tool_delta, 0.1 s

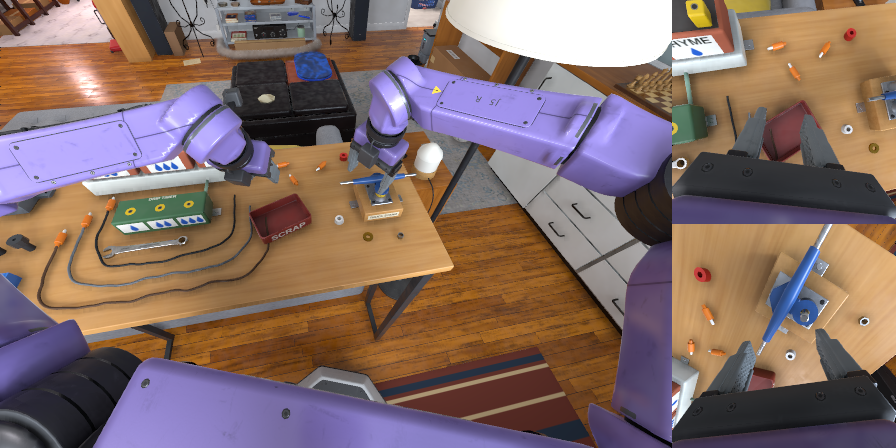R 81 399 415, -8 98 17, 76 17 -63, 78. L -148 370 387, 8 86 50, 99 0 -16, 45. Base. Head 10 54. Camera 514, 2 82 57, 100 -2 0

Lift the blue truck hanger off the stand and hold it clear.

R525508496485497552507 L500500500500500500500 B500500500
